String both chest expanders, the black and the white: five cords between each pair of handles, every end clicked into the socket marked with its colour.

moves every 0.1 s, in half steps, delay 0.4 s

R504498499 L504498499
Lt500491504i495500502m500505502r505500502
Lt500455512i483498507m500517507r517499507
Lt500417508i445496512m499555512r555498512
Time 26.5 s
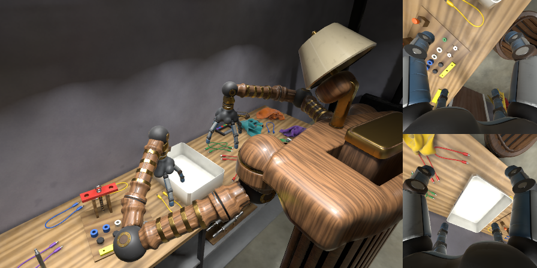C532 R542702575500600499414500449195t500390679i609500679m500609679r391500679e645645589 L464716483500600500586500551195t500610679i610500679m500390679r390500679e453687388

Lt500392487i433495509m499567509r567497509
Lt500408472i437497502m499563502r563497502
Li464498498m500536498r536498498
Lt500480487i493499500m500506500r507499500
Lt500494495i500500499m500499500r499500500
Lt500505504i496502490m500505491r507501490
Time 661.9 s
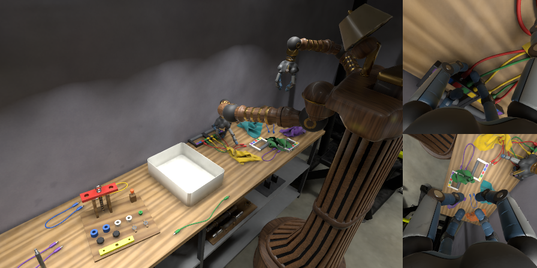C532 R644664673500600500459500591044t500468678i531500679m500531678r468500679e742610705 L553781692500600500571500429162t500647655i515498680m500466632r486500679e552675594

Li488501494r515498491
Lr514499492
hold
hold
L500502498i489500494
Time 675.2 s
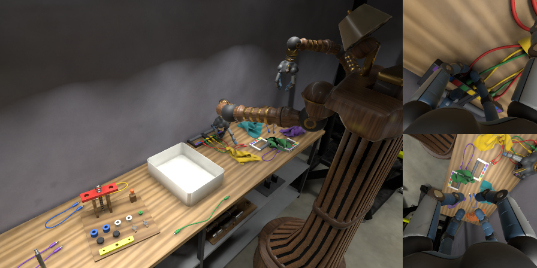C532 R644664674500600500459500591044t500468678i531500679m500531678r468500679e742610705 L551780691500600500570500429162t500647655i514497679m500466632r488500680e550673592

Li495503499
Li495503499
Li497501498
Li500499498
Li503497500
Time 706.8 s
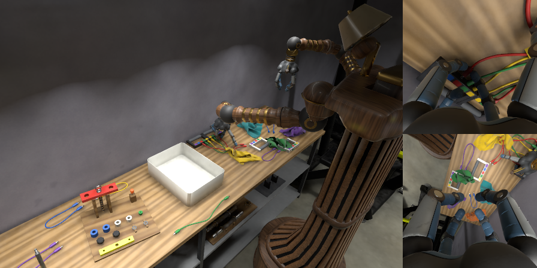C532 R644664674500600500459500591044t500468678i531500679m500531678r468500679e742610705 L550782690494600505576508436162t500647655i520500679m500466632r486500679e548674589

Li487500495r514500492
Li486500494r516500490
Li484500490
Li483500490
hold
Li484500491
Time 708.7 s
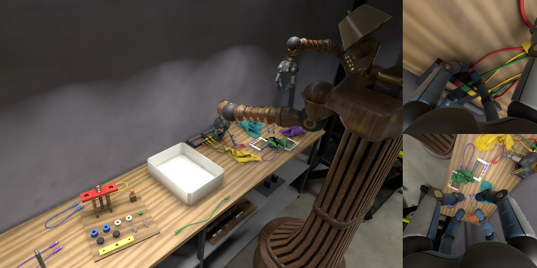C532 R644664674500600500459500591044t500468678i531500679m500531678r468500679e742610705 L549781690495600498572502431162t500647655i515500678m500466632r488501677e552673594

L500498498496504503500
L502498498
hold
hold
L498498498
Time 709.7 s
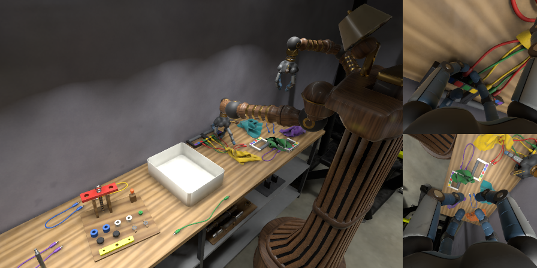C532 R644664674500600500459500591044t500468678i531500679m500531678r468500679e742610705 L549781690492599489567497425162t500647655i515500678m500466632r488501677e557673600

hold
L498498500
hold
L498498500
hold
hold
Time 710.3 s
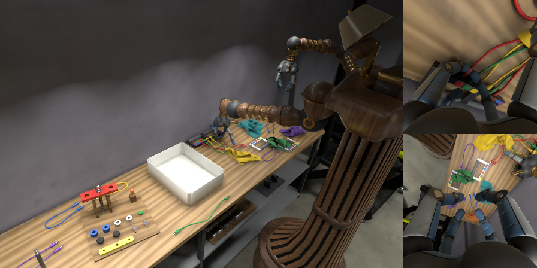C532 R644664674500600500459500591044t500468678i531500679m500531678r468500679e742610705 L548781691492599489567497425162t500647655i515501678m500466632r488502677e558673601

L498498498
L496498499
L496498501
hold
hold
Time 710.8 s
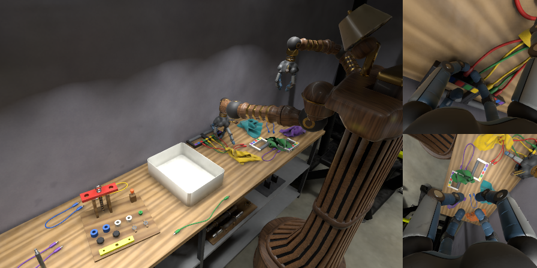C532 R644664674500600500459500591044t500468678i531500679m500531678r468500679e742610705 L548781691492599489567497425162t500647655i515502678m500466632r488503677e558673601

hold
hold
L496498499
L494498499
L494498501
L496498501
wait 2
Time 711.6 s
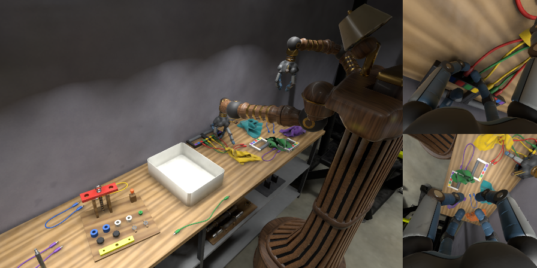C532 R644664674500600500459500591044t500468678i531500679m500531678r468500679e742610705 L548781691492599488566497425162t500647655i515503678m500466632r488503677e558673601

hold
L494498499
hold
L494498501
hold
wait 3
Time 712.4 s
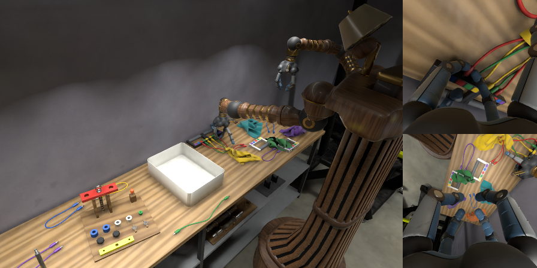C532 R644664674500600500459500591044t500468678i531500679m500531678r468500679e742610705 L548781692492599488566497425162t500647655i515504678m500466632r488505677e559673602

L494498499
hold
L494500499
L494500501
hold
hold
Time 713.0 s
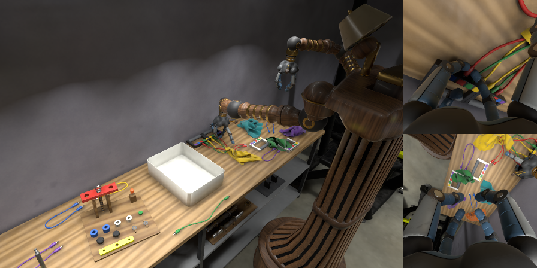C532 R644664674500600500459500591044t500468678i531500679m500531678r468500679e742610705 L547781692492599488567497425162t500647655i515504678m500466632r488505677e559673602

L494498499
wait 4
L492498501
hold
hold
hold
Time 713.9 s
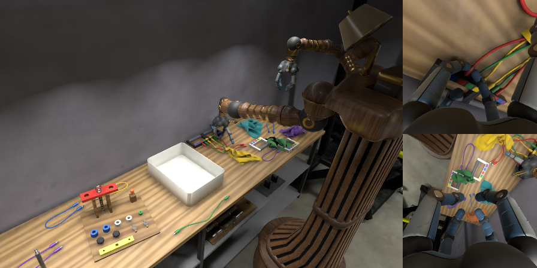C532 R644664674500600500459500591044t500468678i531500679m500531678r468500679e742610705 L547781692492599488567497425162t500647655i515504678m500466632r488505677e560674603

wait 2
L494500501
hold
L494498501
hold
L494500501
hold
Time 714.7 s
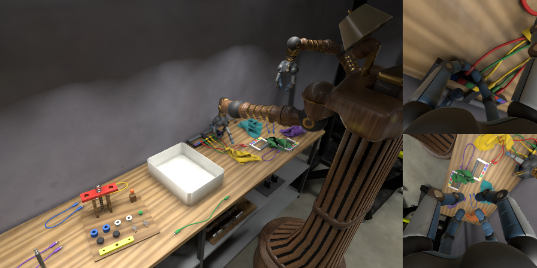C532 R644664674500600500459500591044t500468678i531500679m500531678r468500679e742610705 L547781693492599488566496425162t500647655i515505678m500466632r489506676e560674603

hold
L497500496
L499500494e503494504
L501500492e503496504
L503500492
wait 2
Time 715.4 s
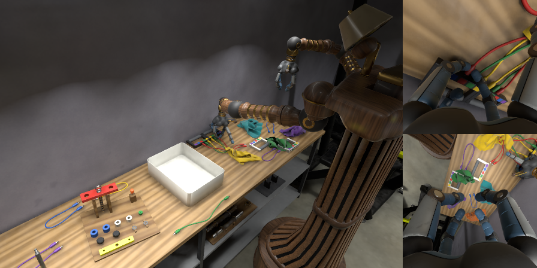C532 R644664674500600500459500591044t500468678i531500679m500531678r468500679e742610705 L547781693492599488566497425162t500647655i515504678m500466632r489505676e560673603

L499500496
hold
Li507500500r492500501
Li508500500
Li508500500r492500501
Li506500501r492500500
Li500500501r492499500
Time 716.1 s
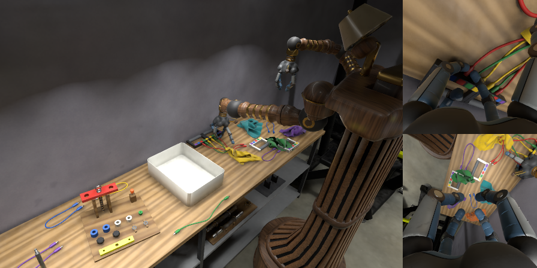C532 R644664674500600500459500591044t500468678i531500679m500531678r468500679e742610705 L547781692492599489566497425162t500647655i515501678m500466632r489502676e559672602

Li498500500r492499500
Li497500500r490498503
Lr491498505
Lr496498504
Li499500500r503499502
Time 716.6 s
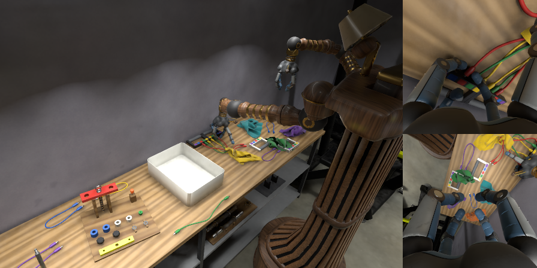C532 R644664674500600500459500591044t500468678i531500679m500531678r468500679e742610705 L547781692492599489567497425162t500647655i524501679m500466632r483503674e559672602

Lr508499500
Lr508500500
Lr508501498
Lr506502498
Lr501502497
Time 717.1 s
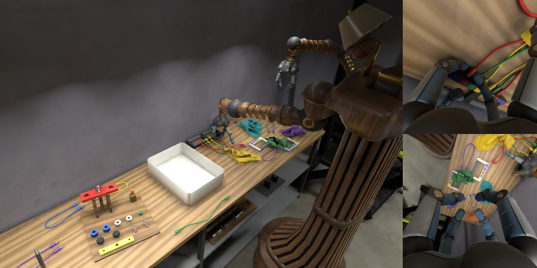C532 R644664674500600500459500591044t500468678i531500679m500531678r468500679e742610705 L547781692492599488567497425162t500647655i521501679m500466632r478501676e559672602

L505498495r494502500
L510498488r492502500
L512498484r492500501
L514498484500498502500r490499502
L514500488503496504500r493497503
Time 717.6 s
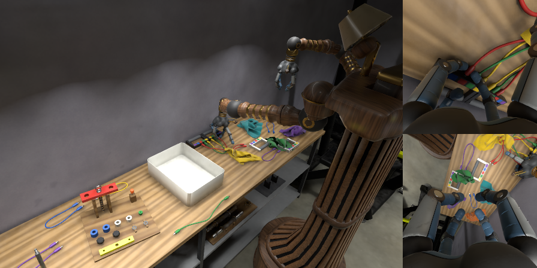C532 R644664674500600500459500591044t500468678i531500679m500531678r468500679e742610705 L547781692492599489567497425162t500647655i520501679m500466632r487503675e559672602

L511500492503494504500r499498502
L507500495502494502500r506498501
Lr507500500
Lr506499501
Li500499501r503500501
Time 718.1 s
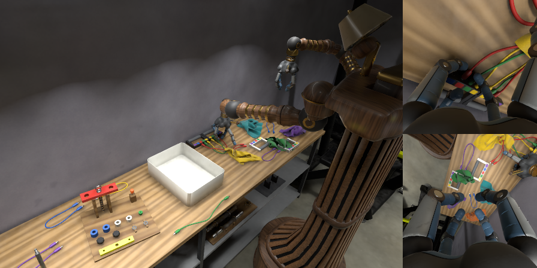C532 R644664674500600500459500591044t500468678i531500679m500531678r468500679e742610705 L550781689490599489568499426162t500647655i520501679m500466632r475503676e556672599

hold
hold
Li501499501
Li502499501
Li503500501
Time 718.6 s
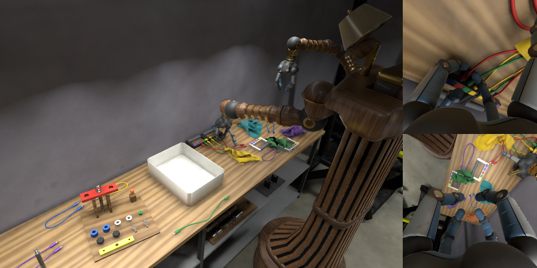C532 R644664674500600500459500591044t500468678i531500679m500531678r468500679e742610705 L551781689490599490570500428162t500647655i520500678m500466632r482501678e555672598

hold
Li500500501r503499501
Li498499501
Li496499501
Li495499500r503499500
L500500498i496500500r504499499
Li498500499
Li502500499r503499498
Li508501501
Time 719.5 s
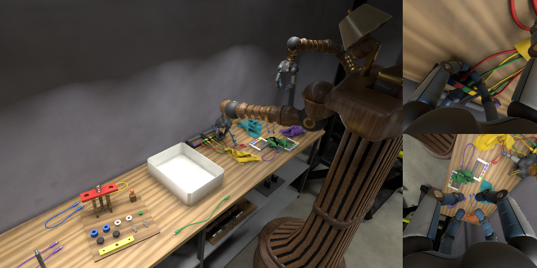C532 R644664674500600500459500591044t500468678i531500679m500531678r468500679e742610705 L551781689490599490570500428162t500647655i517500679m500466632r484500679e555672598

Li504500500r499500498
Lr497500500
Li501500501r495500501
Lr498500502
Li500500501
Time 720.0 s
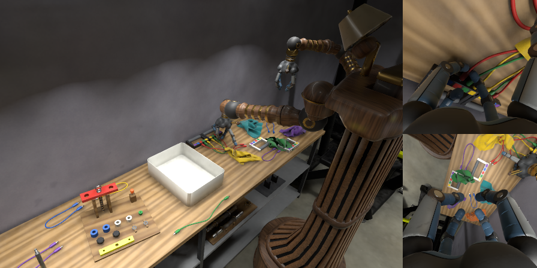C532 R644664674500600500459500591044t500468678i531500679m500531678r468500679e742610705 L551781689490599490570500428162t500647655i517500678m500466632r488500678e555672598

hold
L501498494
L501500490502500498500
L501500490i501501500
L500500488
Li502502500
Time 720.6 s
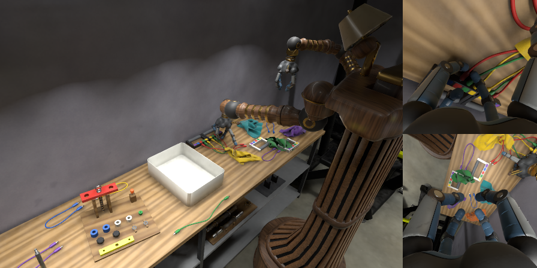C532 R644664674500600500459500591044t500468678i531500679m500531678r468500679e742610705 L551781689490599490570500428162t500647655i517500679m500466632r484500679e555672598

hold
Li502501501
hold
L502498498502500500500i502500502
Li502499502
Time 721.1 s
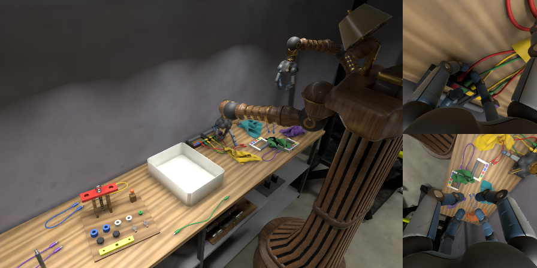C532 R644664674500600500459500591044t500468678i531500679m500531678r468500679e742610705 L551781687491599491570500428162t500647655i517500679m500466632r485499679e553672596

Li492499499r510501497
L500500498i492498499
Li492498499
Li490499497
Li488498494
Li484498491r505500497
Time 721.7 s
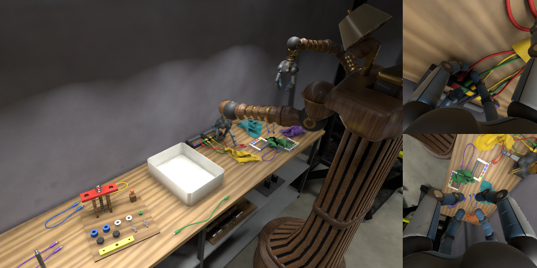C532 R644664673500600500459500591044t500468678i531500679m500531678r468500679e742610705 L551781687491599492570500428162t500647655i515500679m500466632r489500678e553672596

Li483498490
Li483498490
hold
hold
L496498503
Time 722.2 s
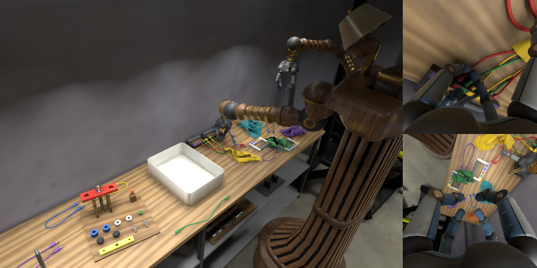C532 R644664674500600500459500591044t500468678i531500679m500531678r468500679e742610705 L551781687491599492570500428162t500647655i511500679m500466632r489500679e553672596

L491498507i488499492
L489498510i492500495
L489498510500500500500i495499496r508499496
L491498505i494497496r513495493
Li492493495r516490490
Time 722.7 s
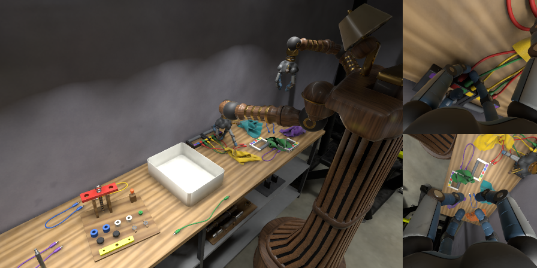C532 R644664674500600500459500591044t500468678i531500679m500531678r468500679e742610705 L551781688491599491570500428162t500647655i510500679m500466632r488500679e553672596

Li489489493r517488490
Li486488491
Li484488489r517488489
Li484492489r517491490
Li484496490r517494490
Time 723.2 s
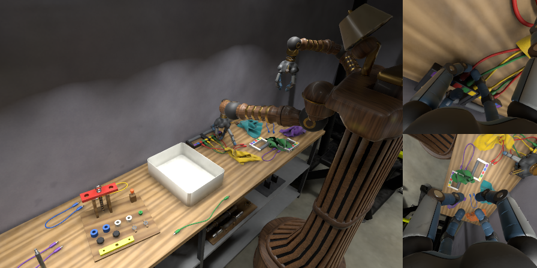C532 R644664673500600500459500591044t500468678i531500679m500531678r468500679e742610705 L550782689492599491570499428162t500647655i510504678m500466632r489505679e555673598

hold
hold
Li484494490r516493490
hold
hold
hold
